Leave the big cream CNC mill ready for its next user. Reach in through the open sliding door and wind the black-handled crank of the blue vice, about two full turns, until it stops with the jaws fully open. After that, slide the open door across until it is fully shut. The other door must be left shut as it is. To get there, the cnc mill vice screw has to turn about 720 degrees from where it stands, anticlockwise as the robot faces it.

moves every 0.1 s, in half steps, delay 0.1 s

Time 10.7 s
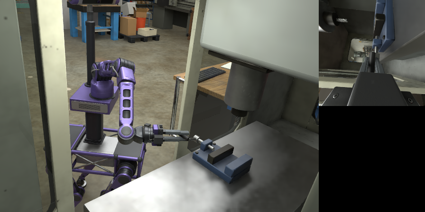C526 R546645486599500511500600499018e470604555

R539456536500492498500
R549470542502492500507e526482523
R554486547502490500507
R556504549500490500500
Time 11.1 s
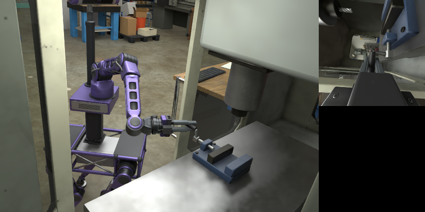C526 R554637493599500517500600499018e473598559

R553522545500492500507
R548542540502492500500
R540558532500494500507
R525568519500496502507
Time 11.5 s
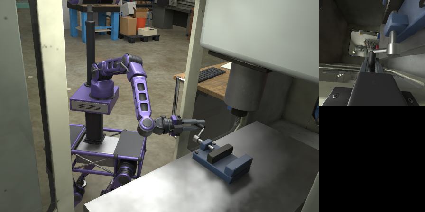C526 R565642503597500523501600499017e478599562

R510576506
R491574490
R479570478500504500500e500548482
R464562467500506500500
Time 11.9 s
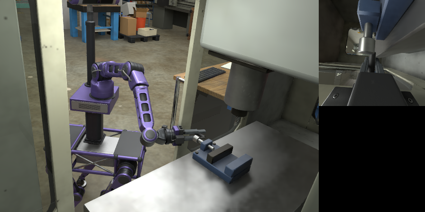C526 R567655504597500524500600499018e480608560

R456552461500508500507
R448534454500510500507
R444520451500510500507
R441500448500510500500
